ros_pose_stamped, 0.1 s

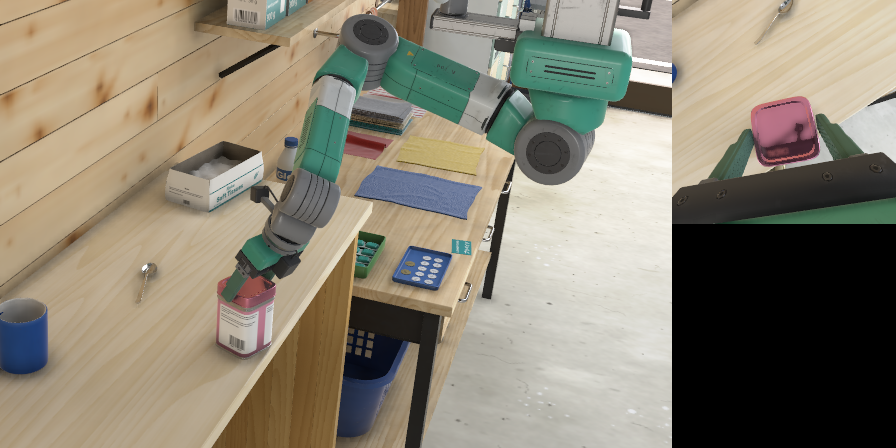R 445 250 118, 45 -21 -87, -42 -91 0, 81. Base. Camera 26 1631 919, 18 -89 -43, -97 -24 9
pose: {position: {x: 0.4448, y: 0.2496, z: 0.1182}, orientation: {x: 0.944, y: -0.206, z: 0.253, w: 0.056}}
gripper: {position: 0.0806}
base: {forward: 0.0000, left: 0.0000, turn_left: 0.000}

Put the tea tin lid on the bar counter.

pose: {position: {x: 0.4448, y: 0.2496, z: 0.1262}, orientation: {x: 0.943, y: -0.206, z: 0.254, w: 0.056}}
gripper: {position: 0.0707}
